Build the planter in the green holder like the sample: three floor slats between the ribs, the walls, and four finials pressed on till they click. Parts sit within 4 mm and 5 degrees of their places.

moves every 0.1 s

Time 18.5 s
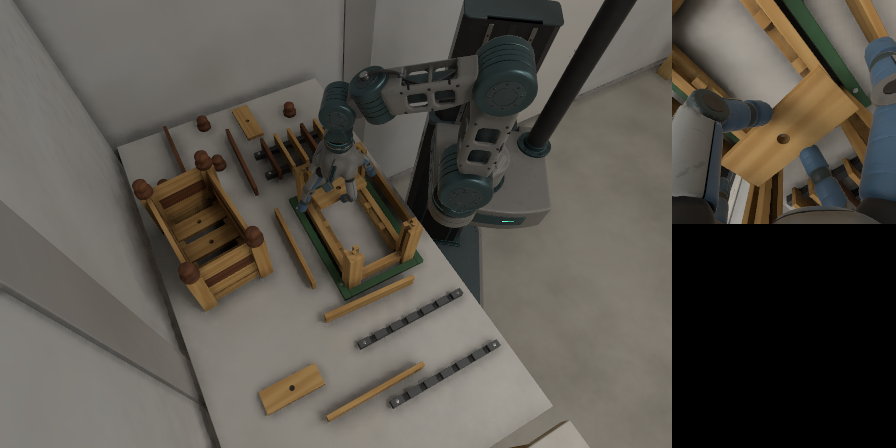C560 R501711398500600499446501584043t500473656i597500656m500535657r403500656e567619388

R506539515501511500500
R502538506
R501531501
R500522500
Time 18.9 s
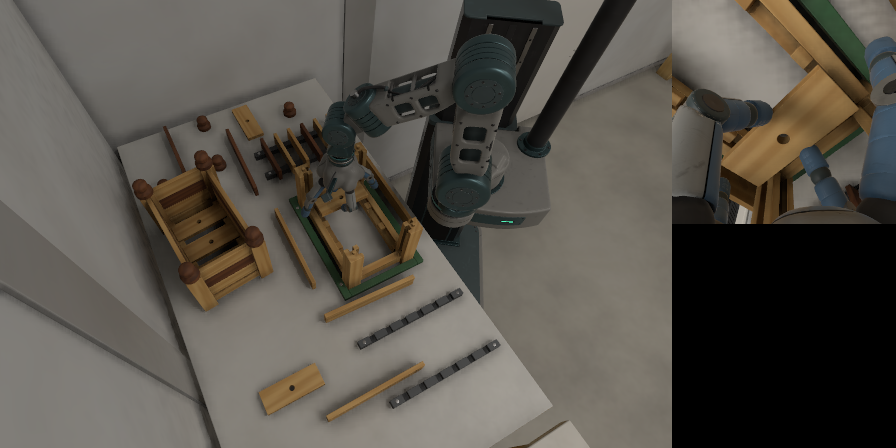C560 R503728402501600500455500589043t500473656i597500656m500535657r403500656e560620390

R500513500
R500505500500500500500
hold
hold
hold
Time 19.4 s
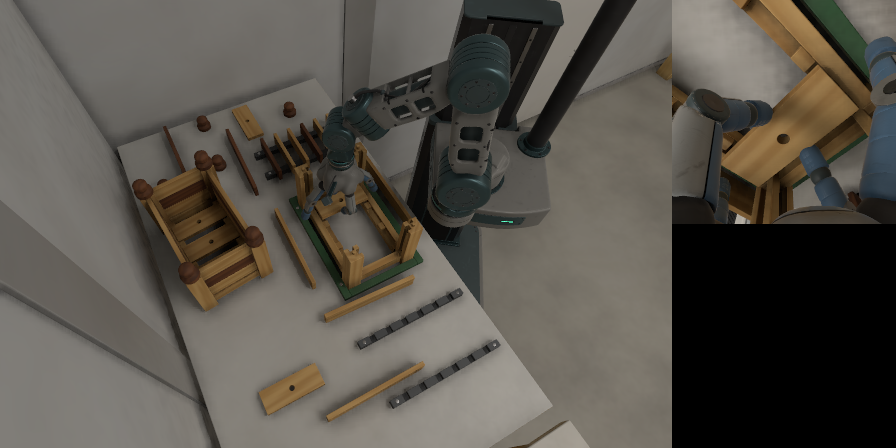C560 R503730402500600500455500589043t500473656i597500656m500535657r403500656e558620390

R500503500
R500507501
R500508501
R500507501
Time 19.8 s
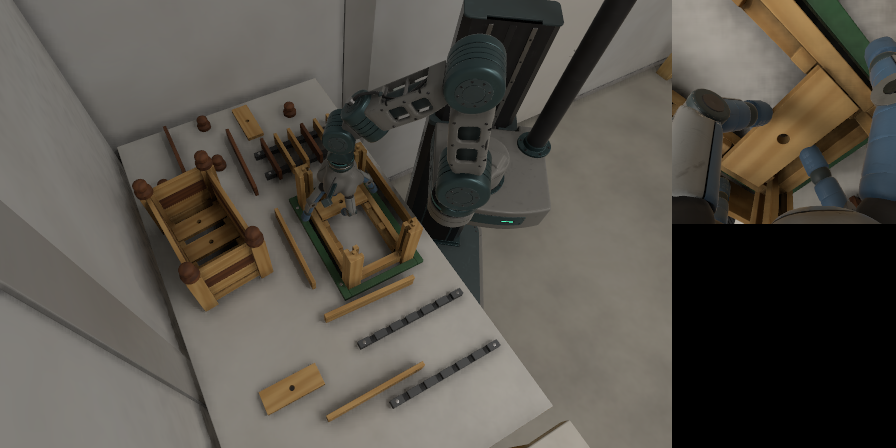C560 R503733402501600500455500589043t500473656i597500656m500535657r403500656e556621390

R501507500
R500507500
Rt500522490m500460477
hold
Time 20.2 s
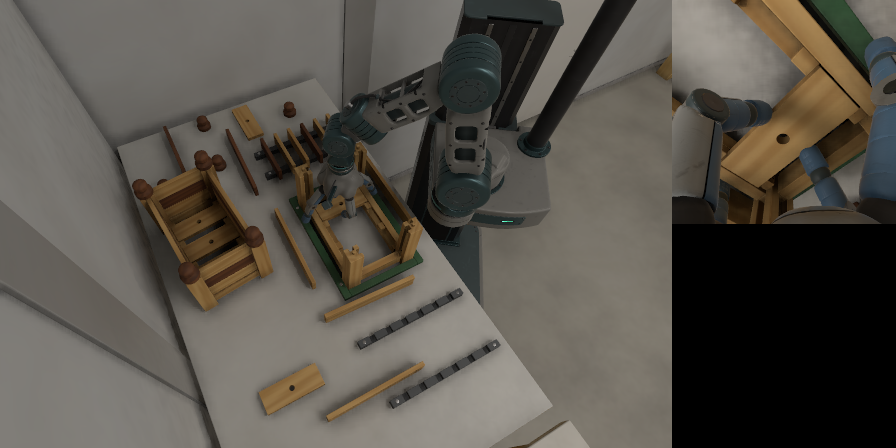C560 R503735402500600500455500589043t500472656i597500656m500534657r402500655e555621391

hold
Rt500512495m500479491
Rt500501500m500501500
Rt500498500m500502500
Rt500496500m500504500
R500501500t500496499m500503500
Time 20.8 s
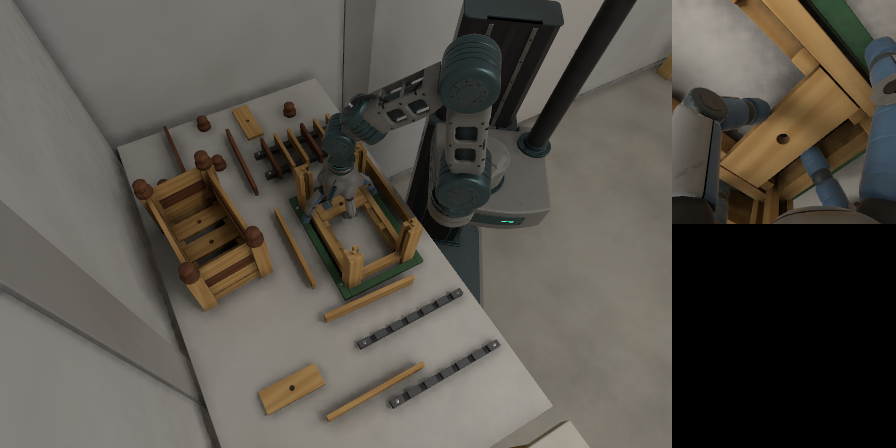C560 R503735402501600500455500589049t500469657i597500656m500537657r402500655e555621391

Rm500503500
hold
Rm500503500
hold
Rm500504501
Rm500504501
hold
Rm500504501
R500499501
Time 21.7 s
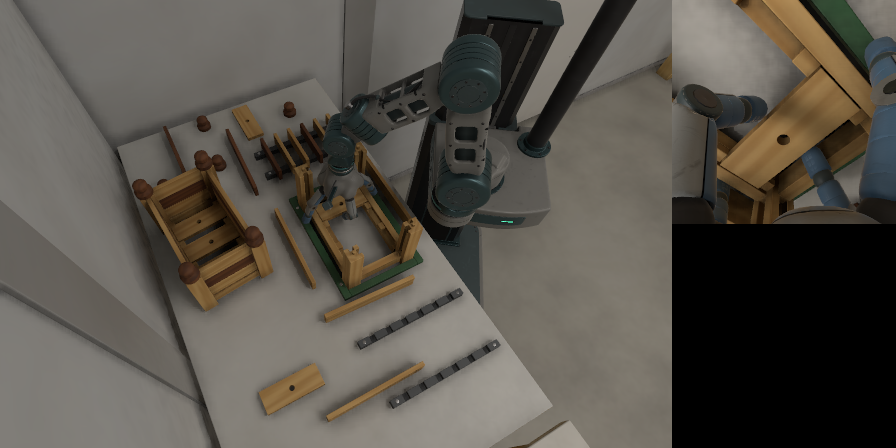C560 R503735402501600500455500589053t500467656i597500656m500539657r402500655e555621391

R500492501m500505501
R500482500t500494501i508500496m500508501r493500496
R500471499t500493501i514500492m500507501r485500492
R499462498500498500500i515500491m500499500r485500491
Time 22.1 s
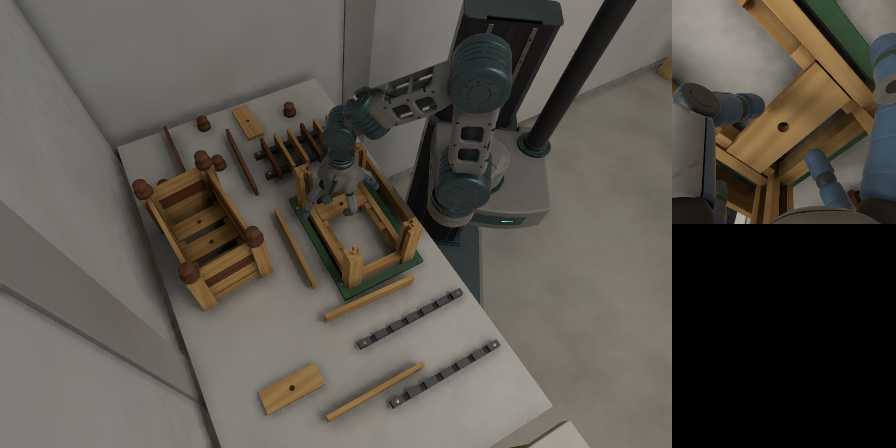C560 R503728402500600500455500589064t500462657i603500653m500545658r396500653e560620390

R498454491500493500500i514500491m500496500r486500490
R496449481500485499500i511500493r488500491
R493453469500475499500i509500494r490500492
R490461459500468499500t500499500i508500494
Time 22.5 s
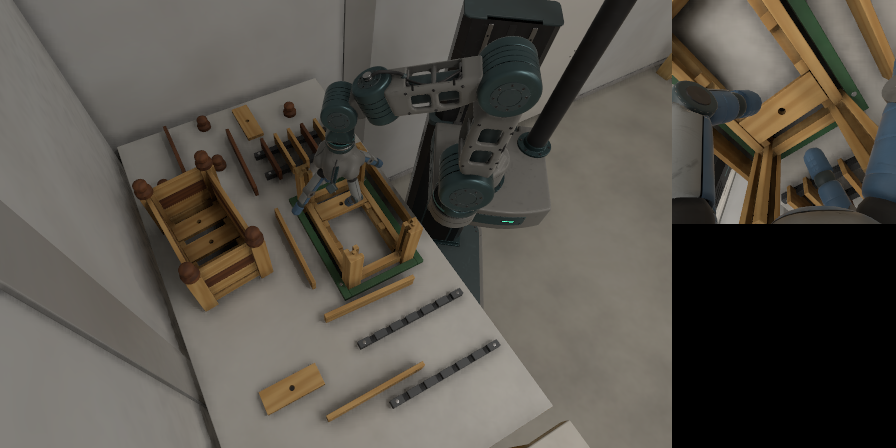C560 R501708395500600500437500578063t500460657i619500643m500541658r380500641e569619387

R488471454500463499500r497500497
R488480451500461499500r498500498
R488488451499460499500i502500498
R488492451499461500500
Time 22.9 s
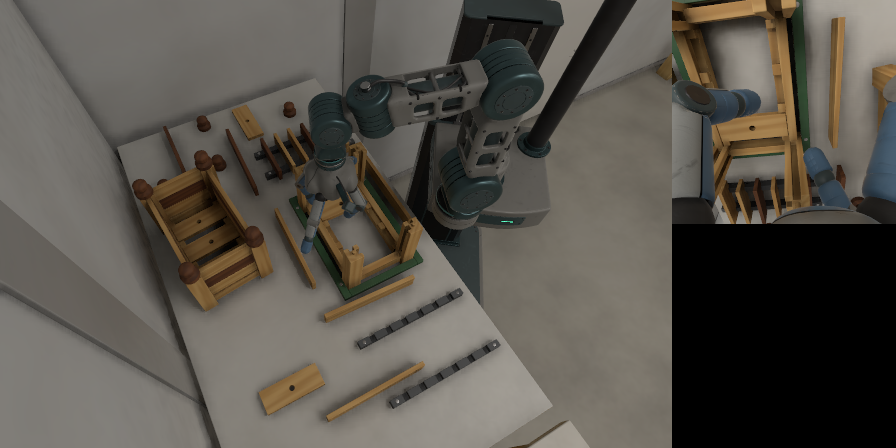C560 R497698375501600501406500533063t500459657i623500639m500541658r377500638e566620385

R488496452499461500500
R489499451499461500500
R489502452499461500500
R488503452499462501500
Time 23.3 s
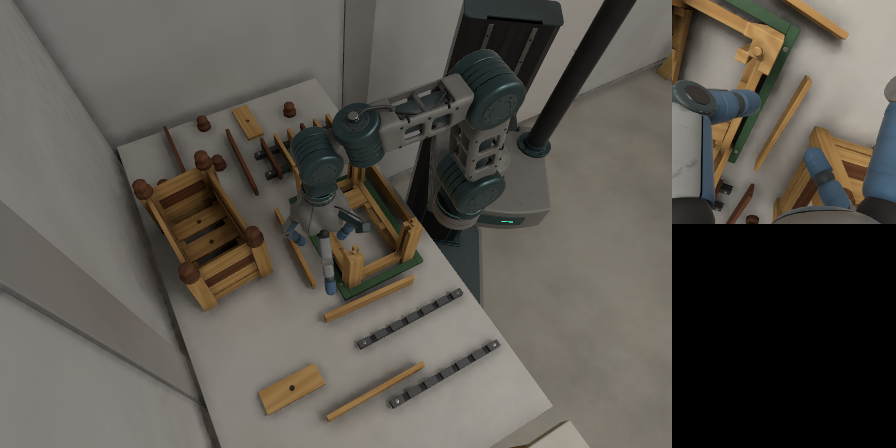C560 R493697357501600501401501483063t500459657i624500638m500541658r376500638e558621381

R488505452499462501500
R488508452500462500500
R488510453500462500500
R488511453499462500500
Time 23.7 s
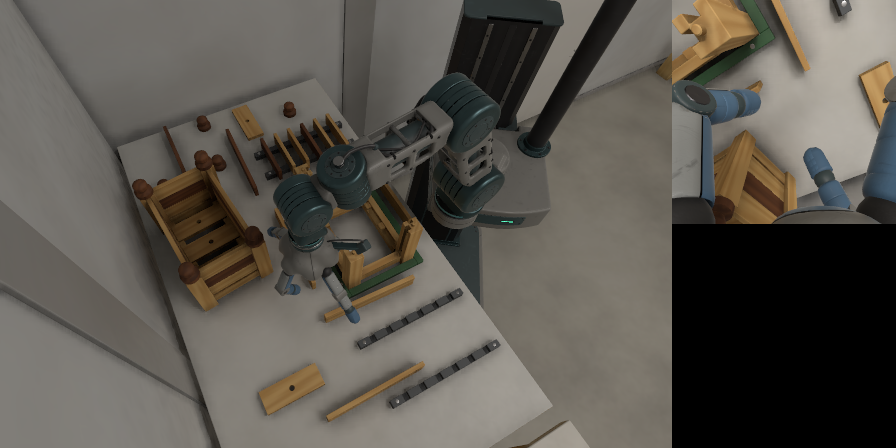C560 R487700334501600502431502427063t500459657i624500638m500541658r376500638e547625371

R488513453499461501500
R488516452499461501500
R488519452499462500500
R488521452499462500500
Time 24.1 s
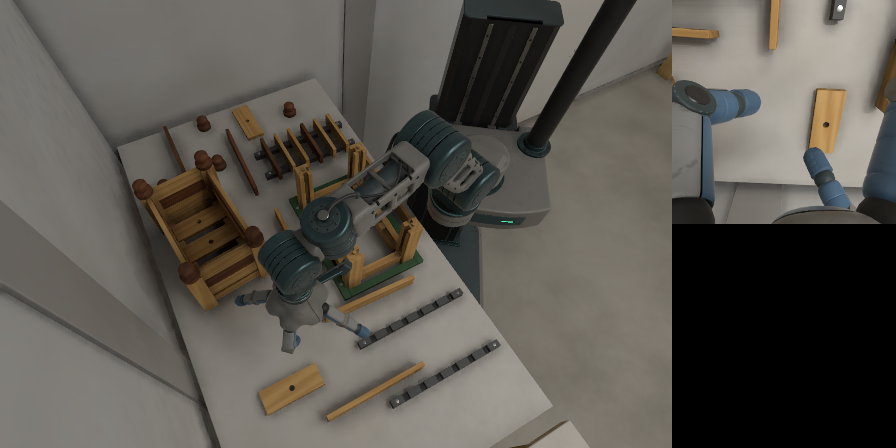C560 R484706316500600501475501403063t500459657i624500638m500541658r376500638e537635360

R487525453499462501500
R487530455499463501500
R490536460499468500500
R491539469499475500500
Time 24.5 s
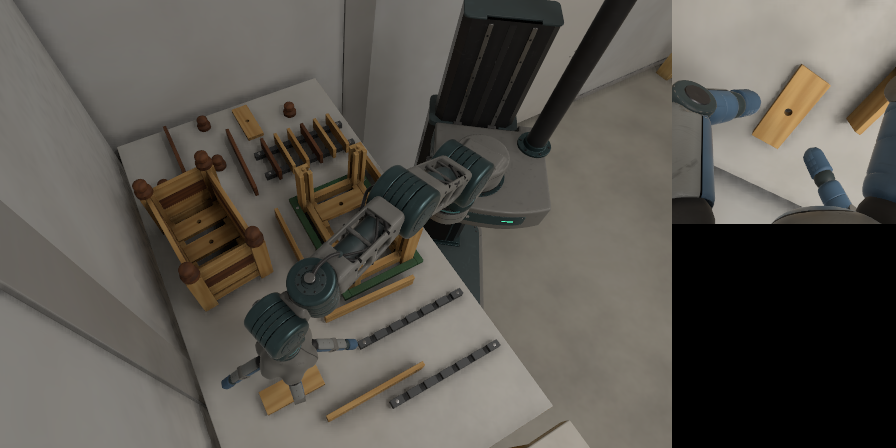C560 R479719294500600501535501406063t500459657i624500638m500541658r376500638e527654347

R494533482499486501500
R496524494
R498512499499500501500
hold
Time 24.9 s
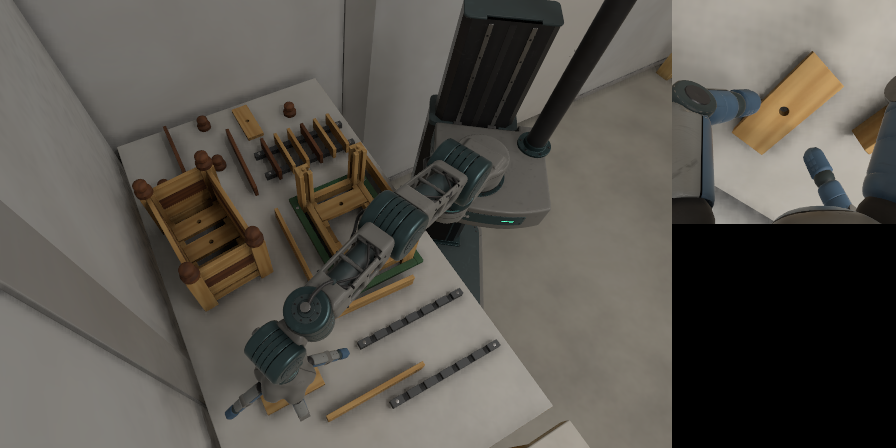C560 R477729290500600501547501412063t500459657i624500638m500541658r376500638e525662343

hold
hold
R500507501
R500515501
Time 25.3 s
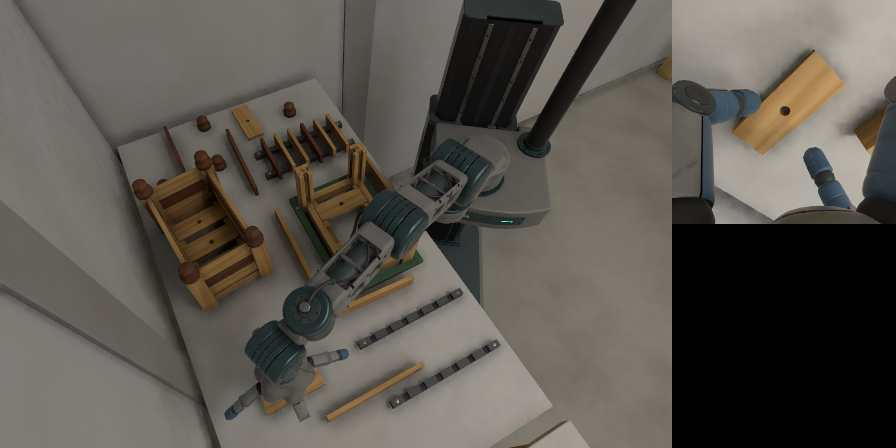C560 R477731289499600501547501412063t500459657i624500638m500541658r376500638e525662343

R500519501
R501518501
R500517500
R500515499
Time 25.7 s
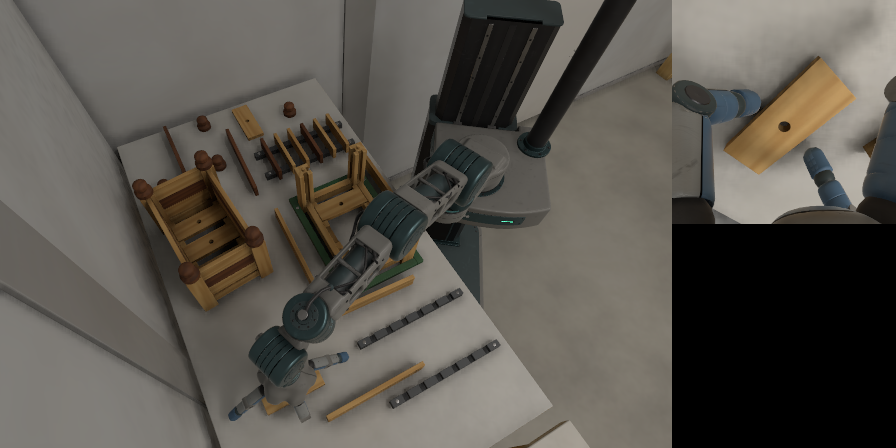C560 R477739290500600501546501411063t500459657i624500638m500541658r376500638e525663343

R500509500
R501502500
R500501501
Rt500504500m500495500
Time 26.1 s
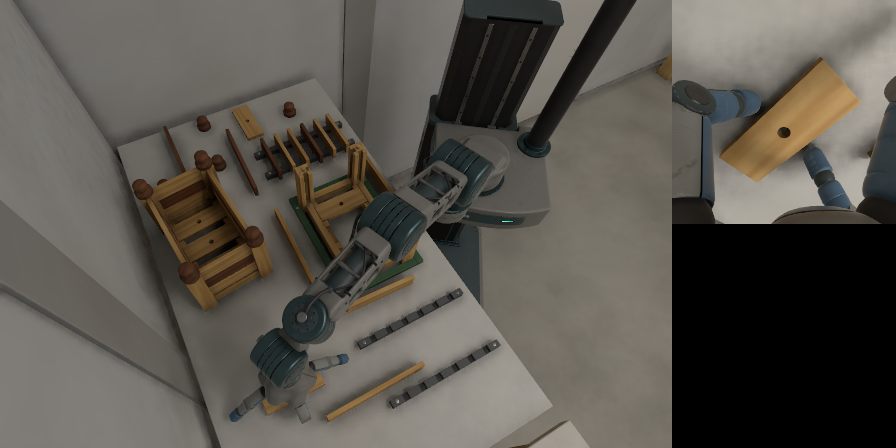C560 R477741290499600500546500411063t500459657i624500638m500541657r376500638e525663343

hold
R500501501500500500500t500504500
Rt500504500m500495500
R499501501t500504500m500495500
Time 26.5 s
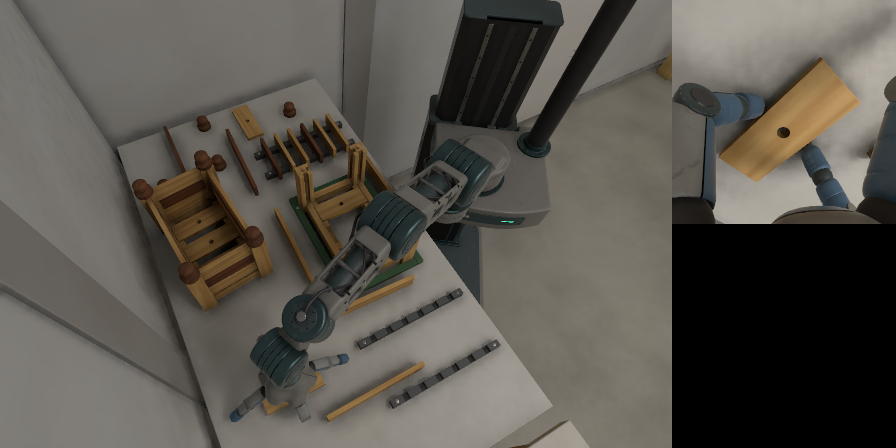C560 R478741290500600500547500412054t500464657i624500638m500537657r376500638e524663343

Rt500504500m500495500
Rt500504500m500495500
Rt500504500m500495500
Rt500503499m500494498
Rt500512495i497500502m500478491r505500504
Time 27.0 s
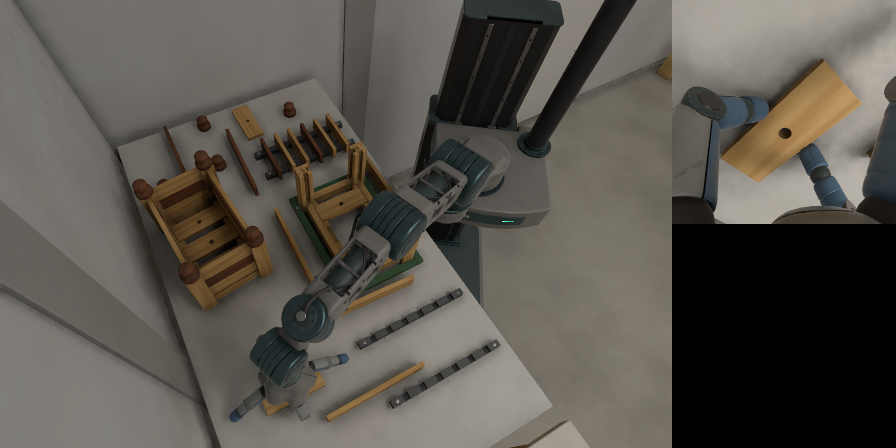C560 R477740289500600500547500412047t500468657i624500638m500534658r376500638e524663343

Rt500521490i494500505m500465482r507500506
Rt500524488i493500506m500462479
Ri493500505r507500505
Ri493500505r507500505
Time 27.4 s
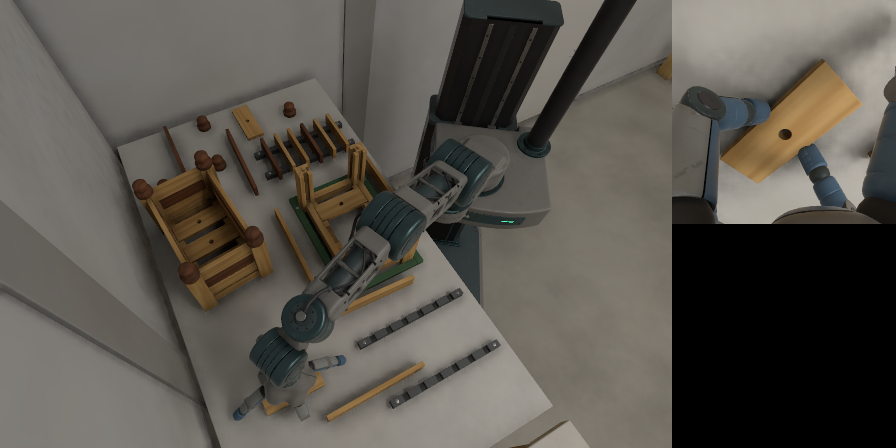C560 R477741290500600500547500412043t500470656i617500644m500532657r383500644e524663343

Ri493500505r507500505
Ri493500505r507500505
Ri493500505r507500505
R501501500i493500504r507500504
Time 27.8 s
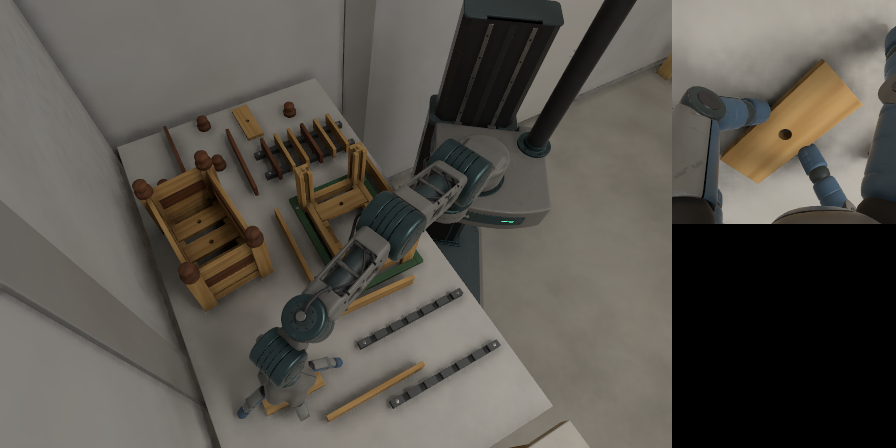C560 R477741290500600500547500412043t500470656i609500650m500532657r392500650e524663343

Ri493500504r507500504
Ri493500504r507500504
R500497499i493500504r507500503
R500491500
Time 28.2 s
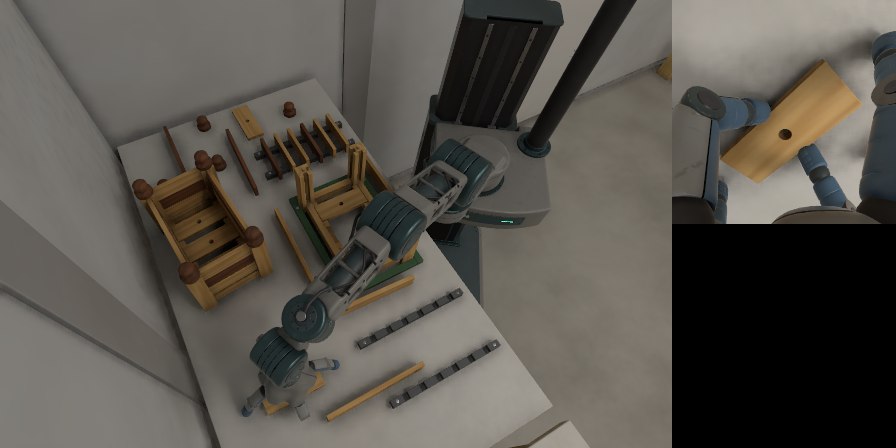C560 R477740290500600500546500411043t500470656i601500654m500532657r400500655e524663343

R500485500
R501481501
R504475506
R508467515
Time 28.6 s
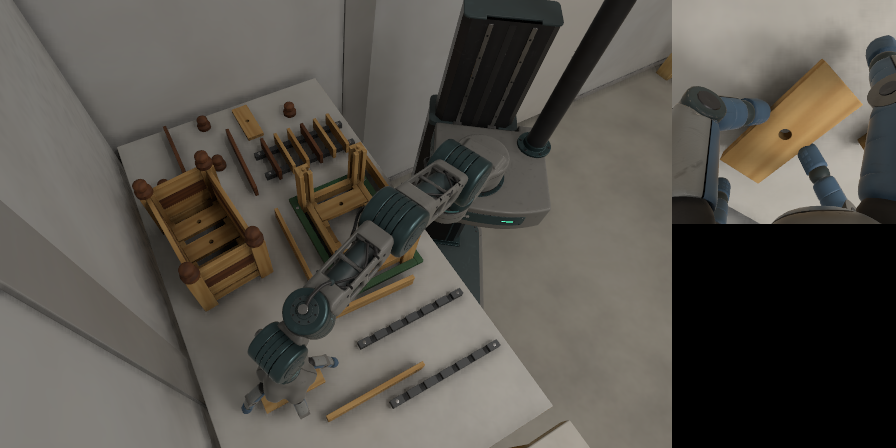C560 R478733290499600500546500411043t500470656i598500656m500532657r403500655e526659345

R513460525
R518458534
R521459540e527453530
R523461543
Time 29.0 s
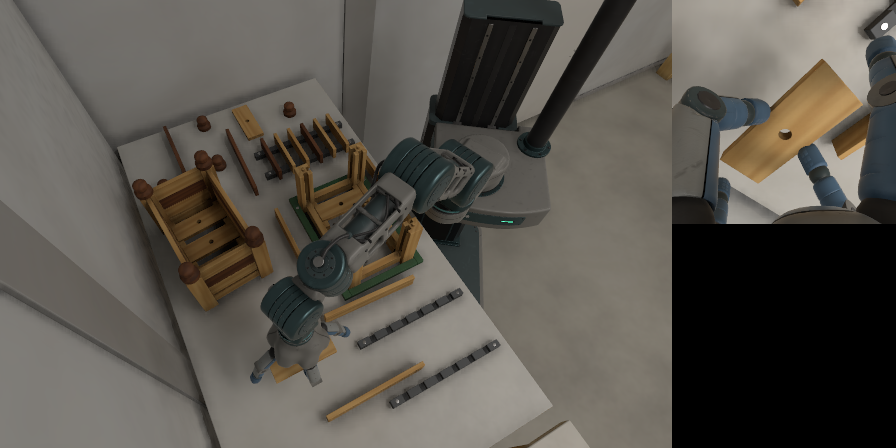C560 R484716304499600499546500411043t500470656i598500656m500532657r403500655e534638356

R524464544
R524467547
R525470549
R526472549
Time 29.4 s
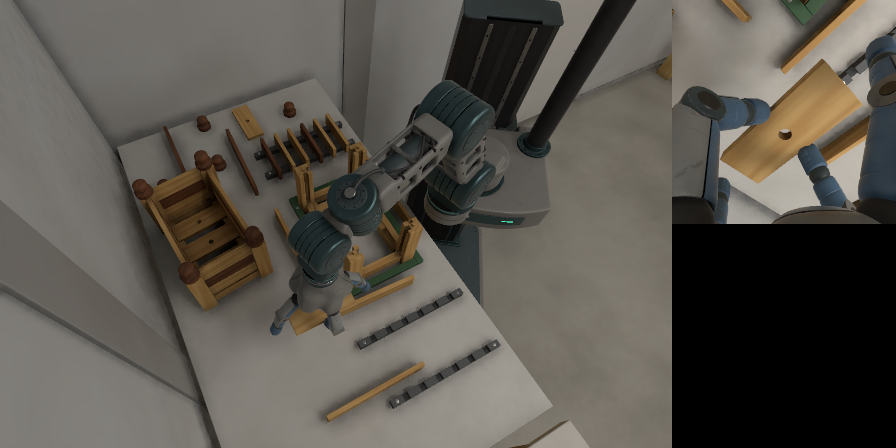C560 R495702323499600499547500412043t500470656i598500656m500532657r403500655e548624372

R526475550
R527478551
R528483553
R528488553
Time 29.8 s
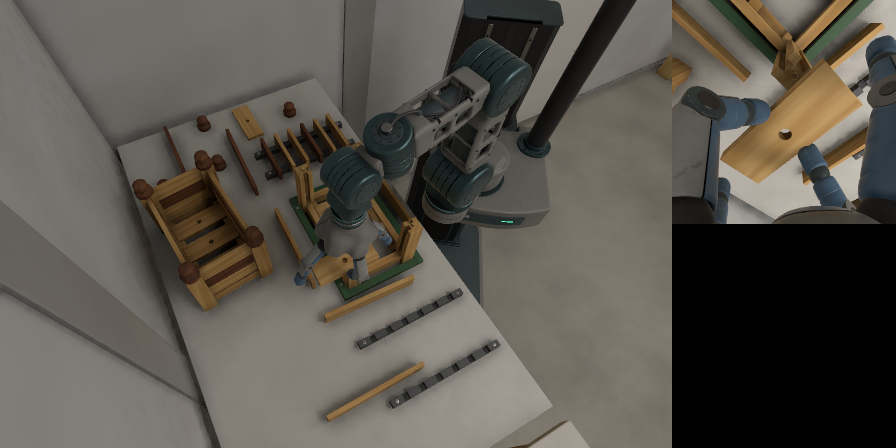C560 R506692345499600499547500412043t500470656i598500656m500532657r403500655e564619389

R527497554
R527509552
R524524546
R518539535t500522490i499500500m500462478
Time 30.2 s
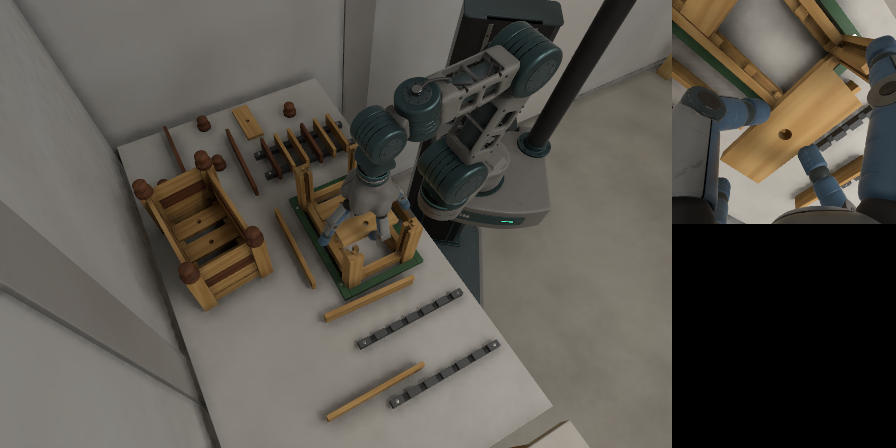C560 R517696367499600499547500412043t500470656i598500656m500532657r403500655e580623402

R511550522
R505556510e493496494
R502550503e488492476
R500537501e492491465
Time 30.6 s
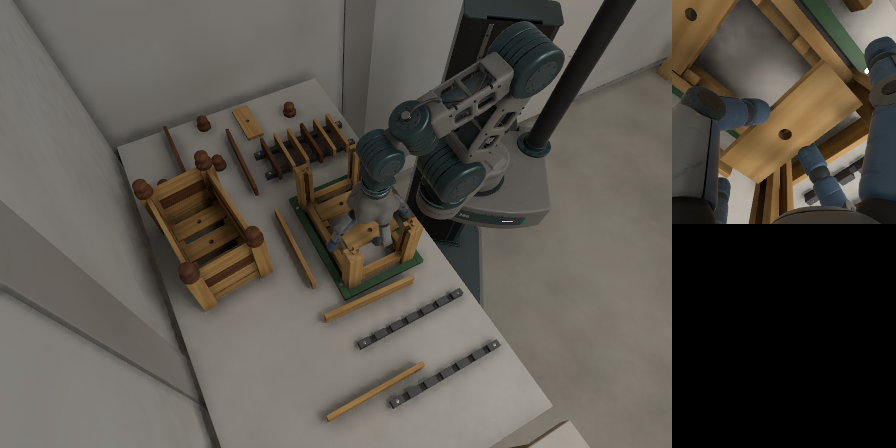C560 R520718373500600500547500412043t500470656i597500656m500532657r403500655e579622399

R501527500e493494467
R501522500e492496475
R499519500e490497483
R499514500e491499489
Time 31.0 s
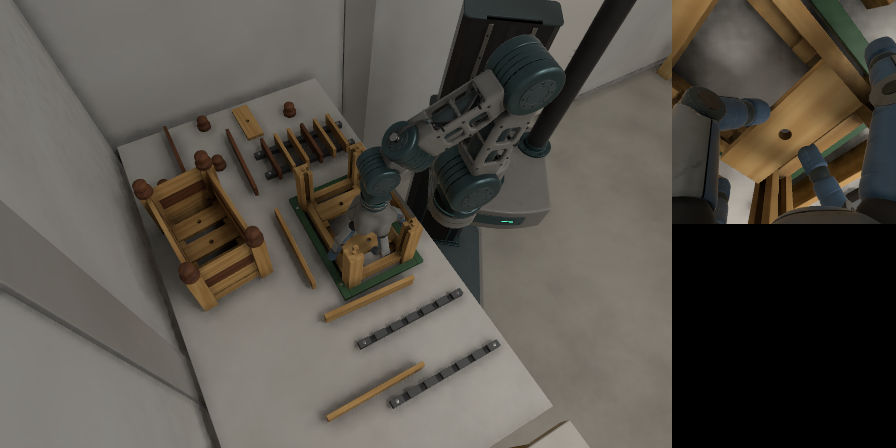C560 R520729373500600500547500412043t500470656i597500656m500532657r403500655e575620388

hold
R500501500
hold
hold
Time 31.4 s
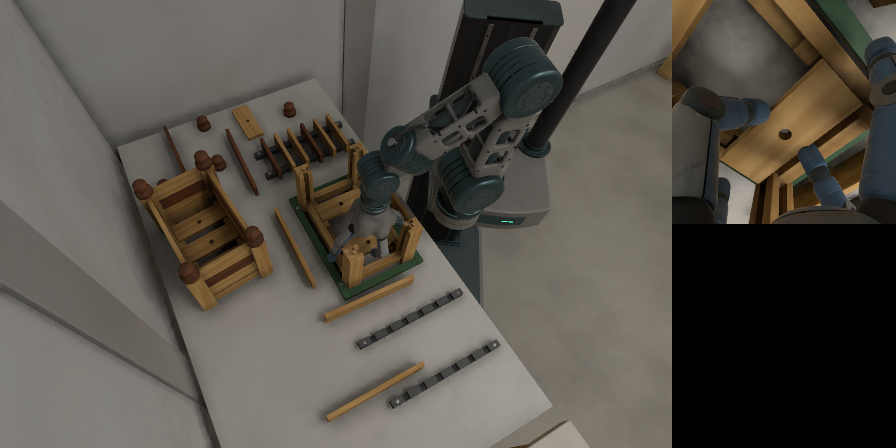C560 R520730373500600500547500411043t500470656i597500656m500532657r403500655e574619387

R500503500
R500507499
R500508499
R500507500e495500494
